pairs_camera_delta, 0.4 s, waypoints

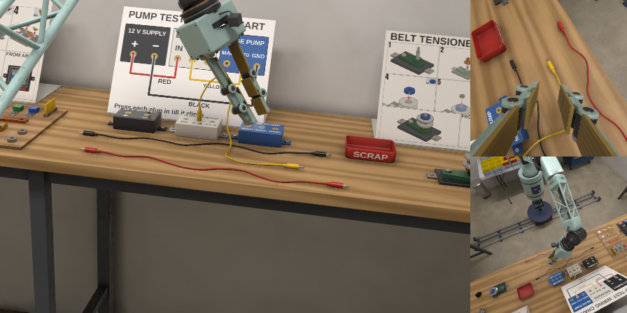R 41 -106 1512, 46 84 27, -62 53 -58, 36. Camera 586, 7 -93 -37

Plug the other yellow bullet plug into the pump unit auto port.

position x=+44 y=+52 z=-4 rotation rx=-15.3 ry=-9.8 rz=-19.2
